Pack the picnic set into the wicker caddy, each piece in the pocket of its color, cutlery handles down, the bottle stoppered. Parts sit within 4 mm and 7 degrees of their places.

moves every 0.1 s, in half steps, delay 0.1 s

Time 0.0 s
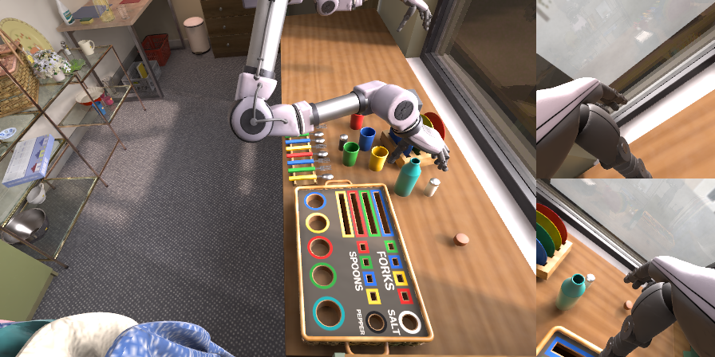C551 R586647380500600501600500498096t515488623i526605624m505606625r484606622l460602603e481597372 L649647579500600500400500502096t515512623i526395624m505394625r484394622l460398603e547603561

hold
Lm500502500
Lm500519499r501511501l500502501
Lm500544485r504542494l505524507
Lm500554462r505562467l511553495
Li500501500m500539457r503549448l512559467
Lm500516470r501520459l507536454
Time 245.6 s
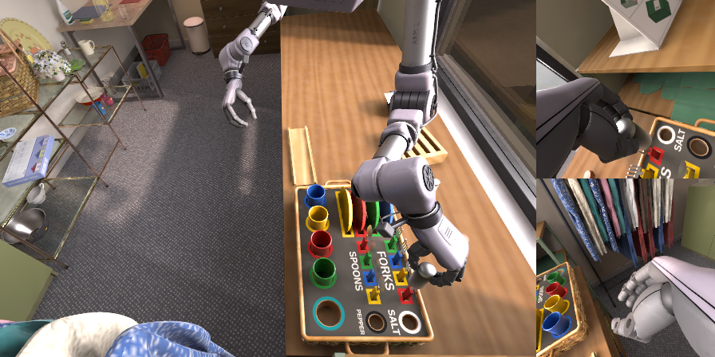C551 R470646434557568455429514431026t515526625i522567625m505567625r487568622l467568609e505581534 L565648300497600497426500567025t515472625i522433625m505433625r488457556l472459550e580614395

L435568444502532498500
L445584461502532498500
L461598481500530498500
L474598496500526500500
L489584504500518500500
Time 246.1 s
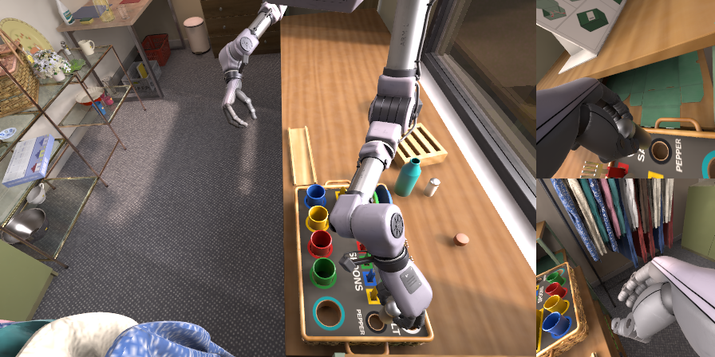C551 R469646434557569455429514431026t515526625i522567625m505567625r487568622l467568609e505581534 L550670289499600500448499586025t515472625i522433625m505433625r488457556l472459550e564612387

L497558505
L501530504
L502512502
hold
L500500500500502500500
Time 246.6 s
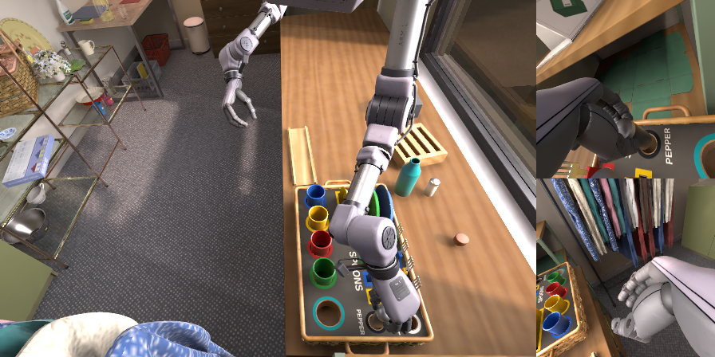C551 R469646434557568455429514431026t515526625i522567625m505567625r487568622l467568609e505581535 L549678290499600500451500587025t515472625i522433625m505433625r488457556l472459550e563612387

hold
L502500500500500500500
hold
L502504500500500502500
L500508500499500504500
L502512500499500504500
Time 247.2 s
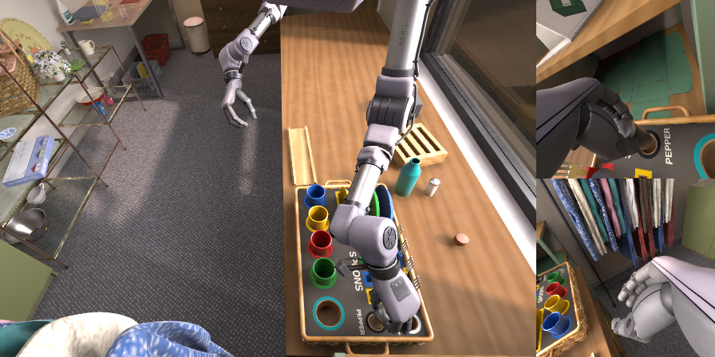C551 R469646434557568455429514431026t515526625i522567625m505567625r487568622l467568609e505581535 L549679290498600500452499588025t515472625i522433625m505433625r488457556l472459550e564612388

L500510498497500503500
L500512500
L500512500500498502500
L500512500
L500510498
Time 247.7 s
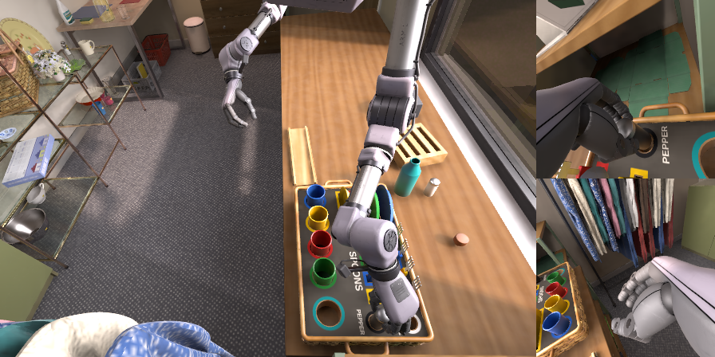C551 R469646434557568455429514431026t515526625i522567625m505567625r487568622l467568609e505581535 L549682290496600499451499587025t515472625i522433625m505433625r488457556l472459550e564612387

L500512500
hold
hold
L500500500
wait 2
L500510500
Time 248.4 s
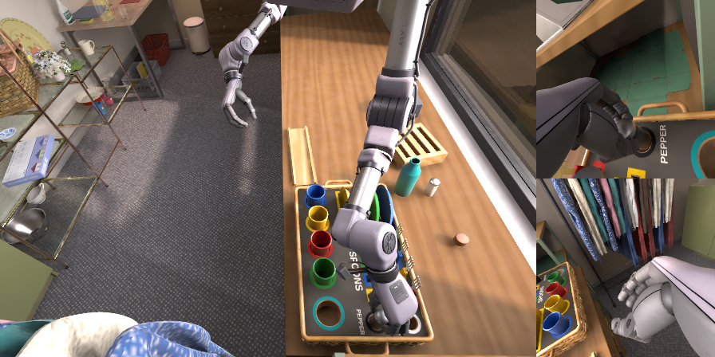C551 R469646434557568455429514431026t515526625i522567625m505567625r487568622l467568609e505581535 L549683290496600499451499587025t515472625i522433625m505433625r488457556l472459550e564612387

L500524500500502500500
L500528500
L500524500
L498516498
Lt502485496m500507498
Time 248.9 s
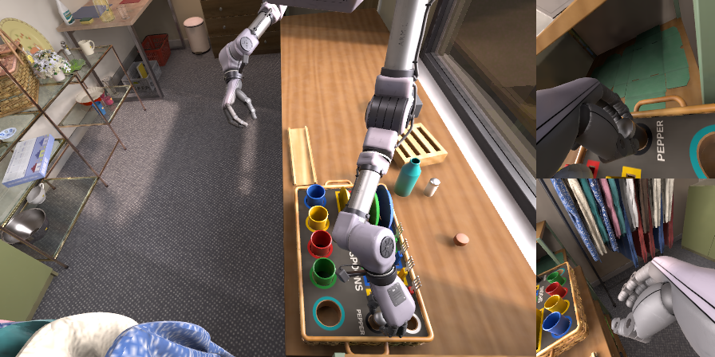C551 R469646434557568455429514431026t515526625i522567625m505567625r487568622l467568609e505581535 L549689290496600499452499588025t515472625i522433625m505433625r488457556l472459550e562611385

Lt501493498i500503499m500503499
Lt500500499i500499500m500499500
Lt500501500
Li500499500
Li500499500m500499500
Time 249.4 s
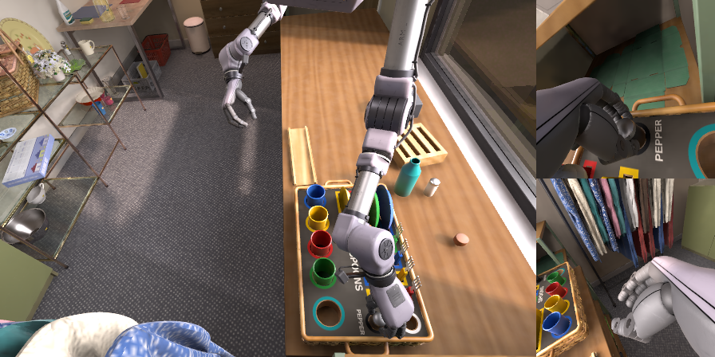C551 R469646434557568455429514431026t515526625i522567625m505567625r487568622l467568609e505581535 L549689290496600499452499588028t515475625i522431625m505431625r488457556l472459550e562611385

Lt500501500i500498500m500498500
Lt500506500i500495500m500494500r500501502l500501501
Lt500507500r500501505l500501504
Lt500504500m500497500r500501505l500501505
Lr500501506l500501505
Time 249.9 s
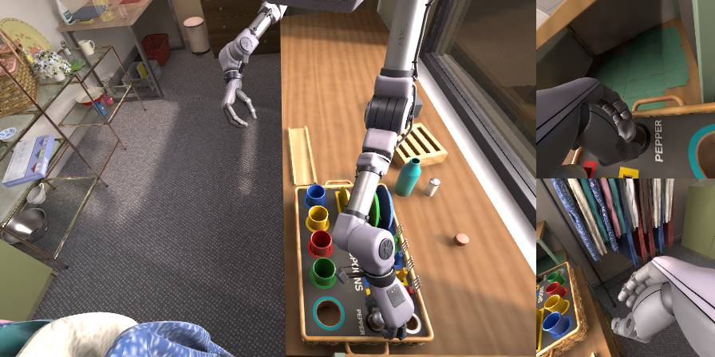C551 R469646434557568455429514431026t515526625i522567625m505567625r487568622l467568609e505581535 L549689290496600499452499588038t515480625i523427625m505426625r488458558l472460552e562611385

Lr500501505l500501504
Lr500501504l500501503
L500498500l500501503
hold
L500484500
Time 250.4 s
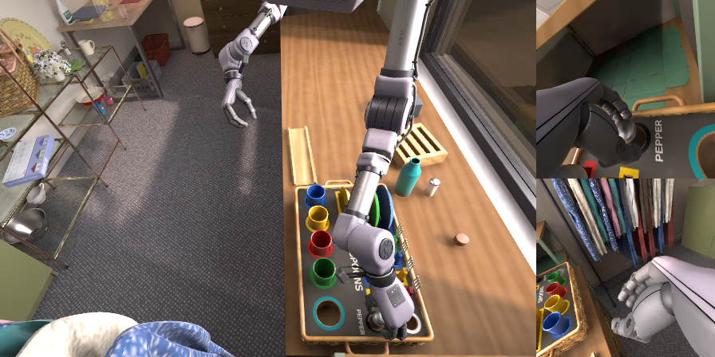C551 R469646434557568455429514431026t515526625i522567625m505567625r487568622l467568609e505581535 L549689290496600499452499588040t515481625i523426625m505425625r489460565l473462559e562611385

L502466502
L500448502i500499500
L500438502500498500500
L494422509500492502500
L491408523502484502500
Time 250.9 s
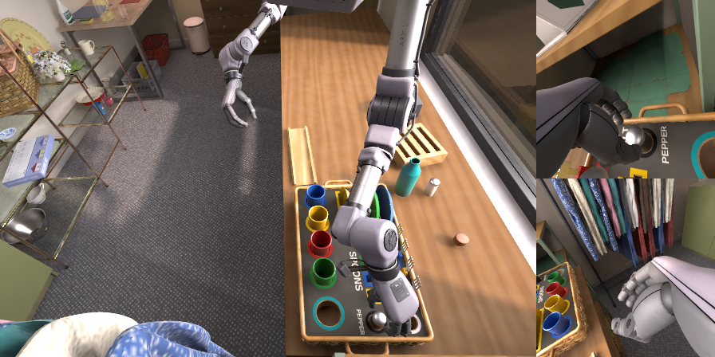C551 R469646434557568455429514431026t515526625i522567625m505567625r487568622l467568609e505581535 L549677290496600498451499587040t515481625i523425625m505425625r489460566l473462560e565613389

L493412541501476504500
L500420557501468506500
L516438575501462506500
L530456585501462504500
L543472592502464502500
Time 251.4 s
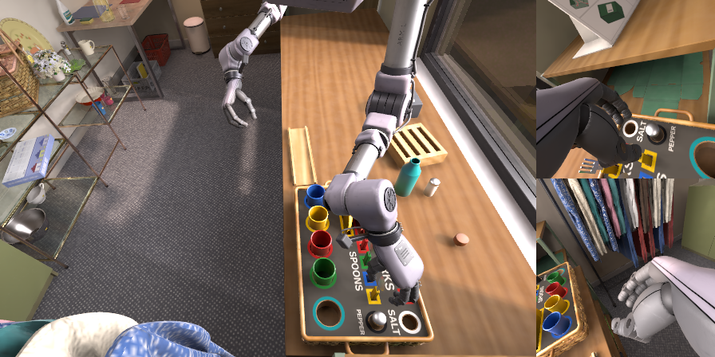C551 R469646434557568455429514431026t515526625i522567625m505567625r487568622l467568609e505581535 L549658302492600497433497574040t515481625i523425625m505425625r489460566l473462560e566615398

L551484593502466502500
L557494595503470503500
L559502595504474501500
L559506595504476499500
L559508595504478499500
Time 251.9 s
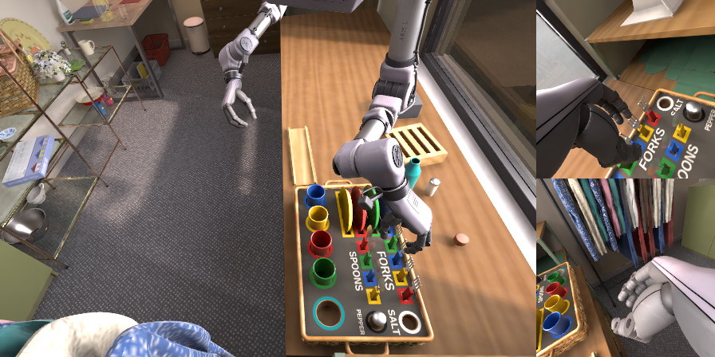C551 R469646434557568455429514431026t515526625i522567625m505567625r487568622l467568609e505581535 L562654326490599495415494552040t515481625i523425625m505425625r489460566l473462560e576617417

L559508595504480501500
L559508595504480501500
L555508594506482499500
L556510597506480499500
L554510596506478499500
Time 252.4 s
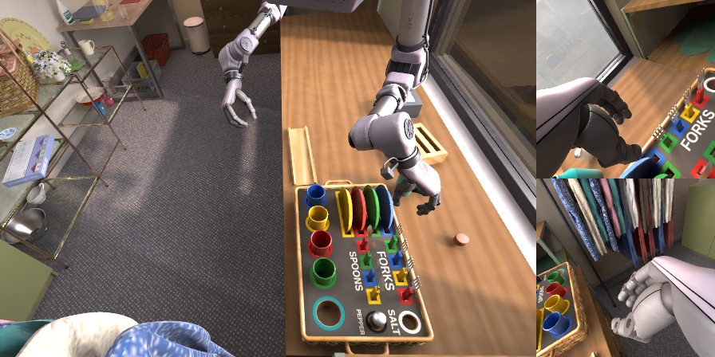C551 R469646434557568455429514431026t515526625i522567625m505567625r487568622l467568609e505581535 L579656353491600497406492534040t515481625i523425625m505425625r489460566l473462560e592609441

L554510596506478499500
L550510595507476497500
L552510600507472497500
L549510601505470495500
L550510599503468495500
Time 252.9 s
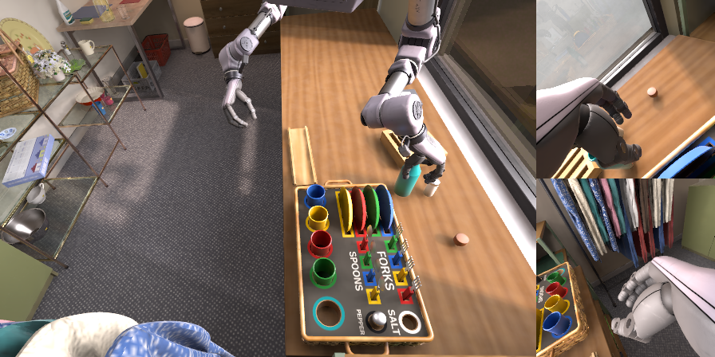C551 R469646434557568455429514431026t515526625i522567625m505567625r487568622l467568609e505581535 L592659379492600500401493511040t515481625i523425625m505425625r489460566l473462560e602597459

L543514592502466492500
L539516584502466492500
L530518566502472492500
L521518544501480494500
L509514523501488496500
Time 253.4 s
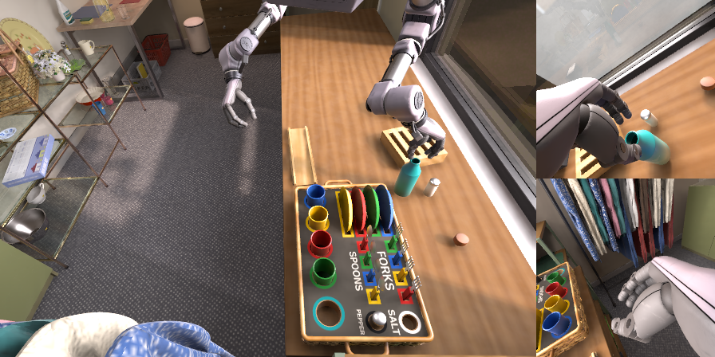C551 R470646434557568455429514431026t515526625i522567625m505567625r487568622l467568609e505581535 L603663400499600500401499484040t515481625i523425625m505425625r489460566l473462560e604588469

L502506509500496498500
hold
hold
L500514500
L500530500
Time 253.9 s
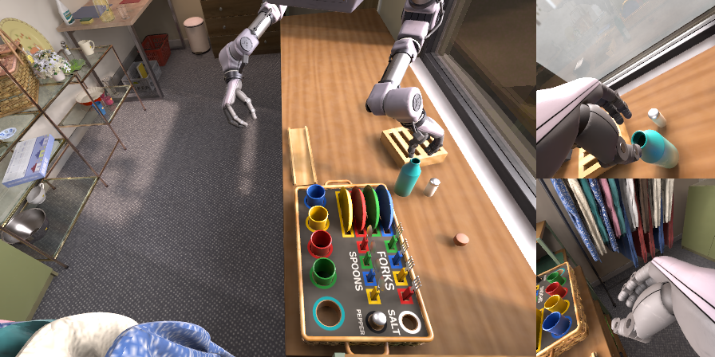C551 R469646434557568455429514431026t515526625i522567625m505567625r487568622l467568609e505581535 L603664402500600500402500481040t515481625i523425625m505425625r489460566l473462560e603588469

L498540500
L498540500
L498536500
L500530500
L500518500
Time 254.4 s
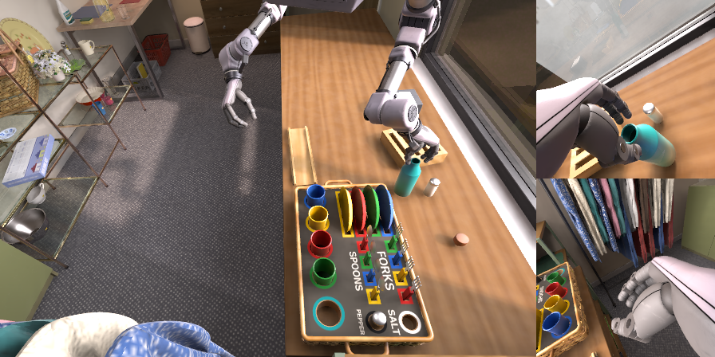C551 R469646434557568455429514431026t515526625i522567625m505567625r487568622l467568609e505581534 L603674402500600500402500481040t515481625i523425625m505425625r489460566l473462560e601591467

hold
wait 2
Lt500497500i500502500m500502500
Lt500494500i500505500m500505500
Lt500494500m500505500
Lt500495500i500505500m500505500
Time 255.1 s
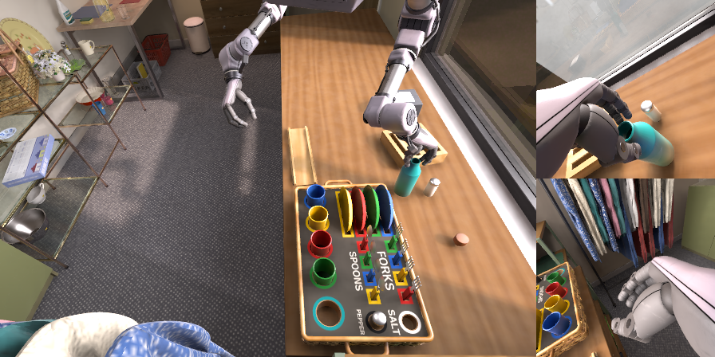C551 R469646434557568455429514431026t515526625i522567625m505567625r487568622l467568609e505581535 L603675402500600500402500481035t515478625i523427625m505428625r489460566l473462560e601592467

Lt500495500i500505500m500505500
Lt500495500i500505500m500505500
Lt500500499i500505500m500501500
Lt501494499i500502500m500503499
Lt502482495i500506498m500508497r500500498l500500498
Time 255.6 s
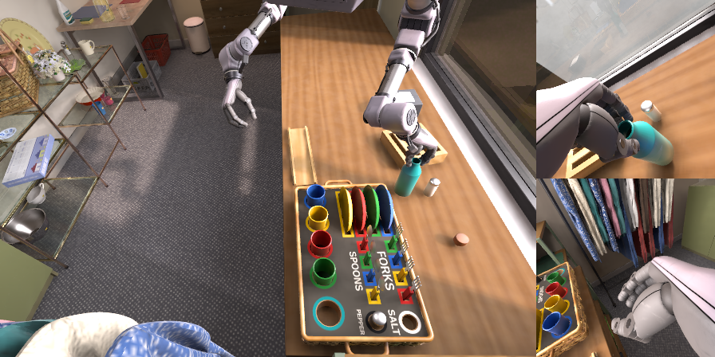C551 R469646434557568455429514431026t515526625i522567625m505567625r487568622l467568609e505581535 L603675402500600500402500481026t515474625i522434626m505433626r489460566l473462560e601592467

Lt503473491i499510496m500512495r500500497
L500498500t502479493i499509497m500510496r500500497l500500497
L500484500i499510497r500500497
L500464498t501481494r500500497l500500498
L496440491500504500500l500500498
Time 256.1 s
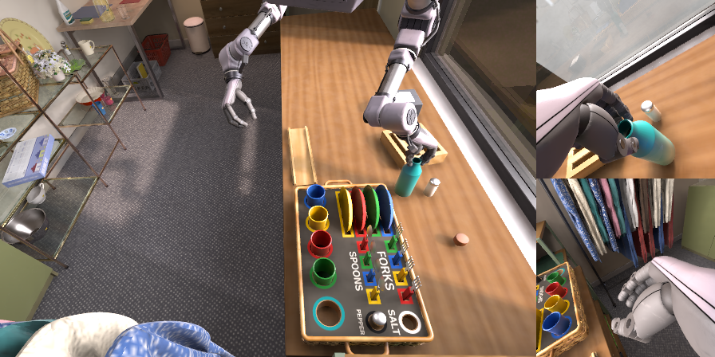C551 R469646434557568455429514431026t515526625i522567625m505567625r487568622l467568609e505581535 L603673402500600500402500481023t515471624i522434625m505433625r489460561l473462556e601591468

L490422479500512500500t502479493m500511495r500499497l500500498
L479414458502522498500t502476492i499512497m500513495l500500498
L468416440502532498500t503474490i499513496m500514494r500499497l500499498
L459420425502538498500t503473490i499514496r500499498l500499498
L456424423500538498500l500499498
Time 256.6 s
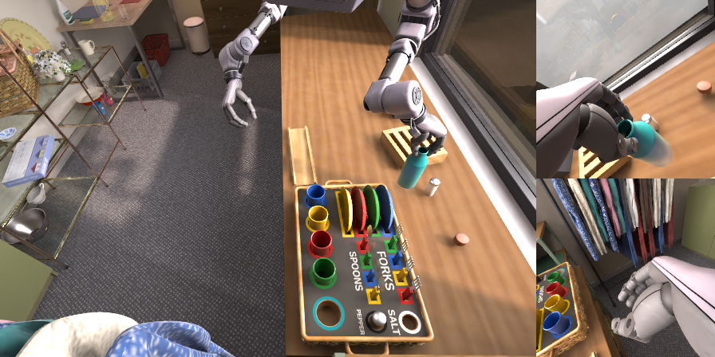C551 R469646434557568455429514431026t515526625i522567625m505567625r487568622l467568609e505581535 L598653392501600501400501499022t515471624i522434625m505433625r488459557l473462553e598593466

L454430420501538496500m500515494r500499499
L454432420501538496500
L452434422500536498500l500499499
L446436420500536500500
L440442419498534502500
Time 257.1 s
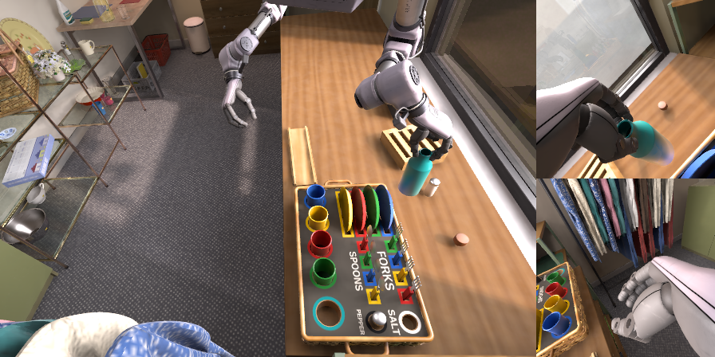C551 R470646434557568455429514431026t515526625i522567625m505567625r487568622l467568609e505581534 L586635372504600501405503532022t514471624i522434625m505433625r488457556l472460551e585607452

L437448416498534502500
L435458414497534503500
L433466413497534505500
L429474413496534507500
L429482414496534507500
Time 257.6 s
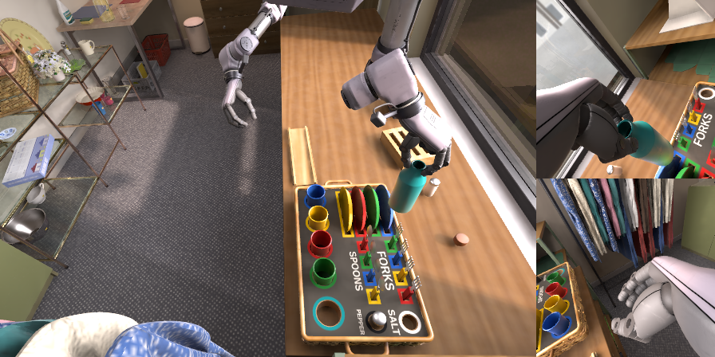C551 R469646434557568455429514431026t515526625i522567625m505567625r487568622l467568609e505581534 L569623349501600499419501559022t514471624i522434625m505433625r488457556l472460551e568616430

L427490412497536505500
L427496412497536503500
L424504411499536504500
L425512414499536504500
L425522416498536502500
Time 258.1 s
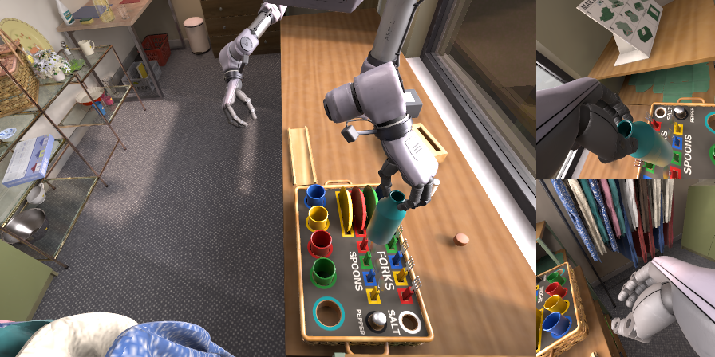C551 R469646434557568455429514431026t515526625i522567625m505567625r487568622l467568609e505581534 L550622327496600498442499581022t515471624i522434625m505433625r488457556l472460551e557616412

L424530417498538502500
L423540421498538500500
L429548425498536500500
L433564432500534498500
L440576439500532498500
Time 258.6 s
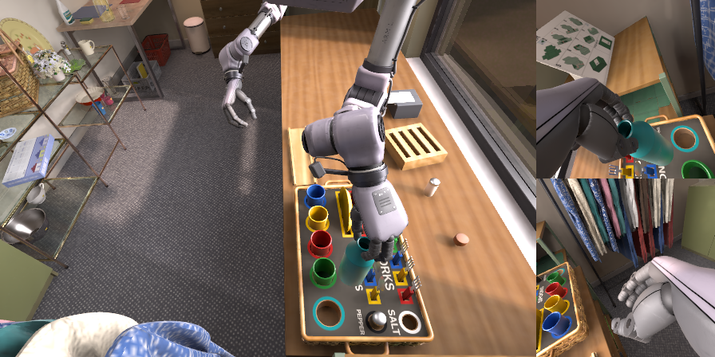C551 R469646434557568455429514431026t515526625i522567625m505567625r487568622l467568609e505581534 L530631306497600499472500596022t514471624i522434625m505433625r488457556l472460551e551614399

L451586452500528498500
L463590463498522498500
L480576479498514500500
L492558492500506500500
L500534500
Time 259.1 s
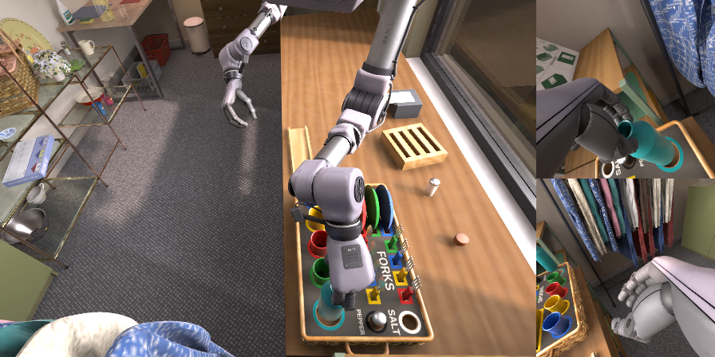C551 R469646434557568455429514431026t515526625i522567625m505567625r487568622l467568609e505581535 L520651296499600500491500600022t514471624i522434625m505433625r488457556l472460551e550613395

hold
hold
hold
hold
L500504502498500500500
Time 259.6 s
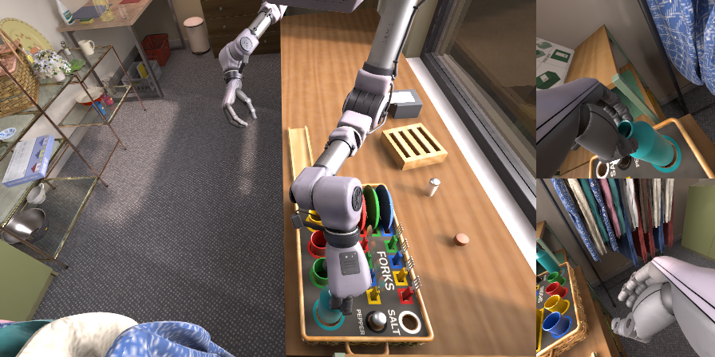C551 R469646434557568455429514431026t515526625i522567625m505567625r487568622l467568609e505581535 L520654296499600500491500600022t514471624i522434625m505433625r488457556l472460551e551613395

L498508502
L498512502
L498510500498500498500
L500512500
L500512502
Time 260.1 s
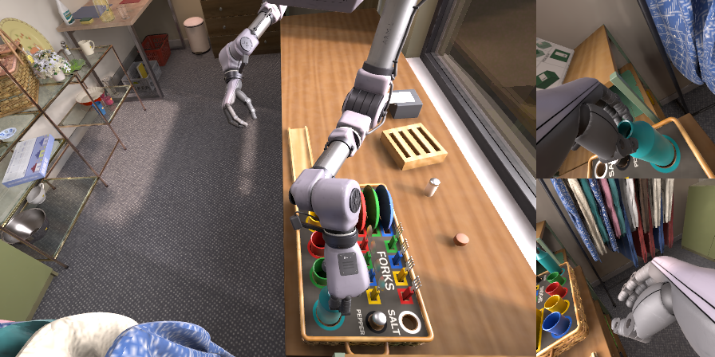C551 R469646434557568455429514431026t515526625i522567625m505567625r487568622l467568609e505581535 L520656296500600499491501600022t514471624i522434625m505433625r488457556l472460551e550613396

L500512500
L500510500
L500510500
L500508500
hold
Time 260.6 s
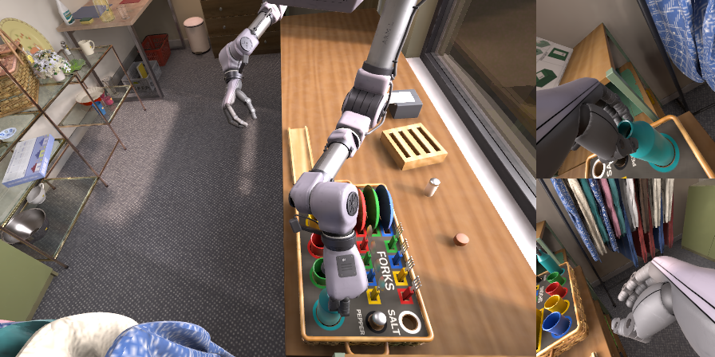C551 R469646434557568455429514431026t515526625i522567625m505567625r487568622l467568609e505581535 L520660296500600499491501600022t514471624i522434625m505433625r488457556l472460551e550613396

hold
hold
hold
L500518500
L500538500
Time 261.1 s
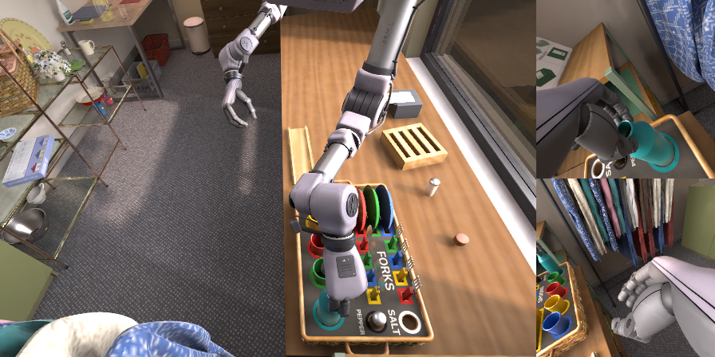C551 R469646434557568455429514431026t515526625i522567625m505567625r487568622l467568609e505581535 L520661296500600499491501600022t514471624i522434625m505433625r488457556l472460551e550613396

L502548500
L500542500
L500532498
L500524500t504473490i499514495m500514494
L500512500
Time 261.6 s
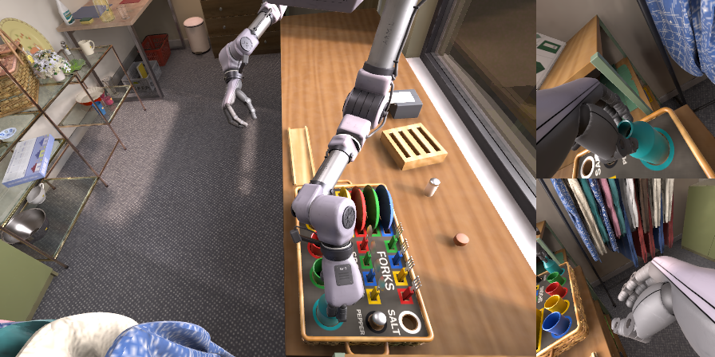C551 R469646434557568455429514431026t515526625i522567625m505567625r487568622l467568609e505581535 L520671296500600499491501600022t515471624i522434625m505433625r488457556l472460551e551613395

L500506500t503479494i499511497m500511496
Lt501493498i500504499m500504499
Lt499500500i500499500m500499500
L500498500t499500500
Lt500500499i500499500m500499500
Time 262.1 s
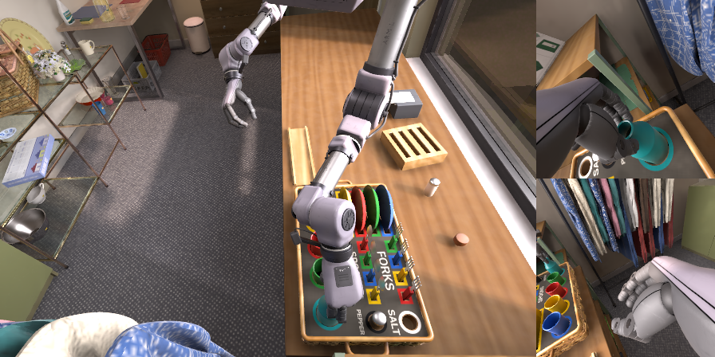C551 R469646434557568455429514431026t515526625i522567625m505567625r487568622l467568609e505581535 L520672296500600499491501600025t514473625i522433625m505432626r488457556l472460551e551613395

Lt500500499i500499500m500499500
L500500500t500502500i500497500m500497500
Lt501507500i501494500m500493499r500501503l500501502
Lm500495500r500502506l500502505
Lt501504500i500497500m500499500r500502506l501502505
Lr500501506l500501505
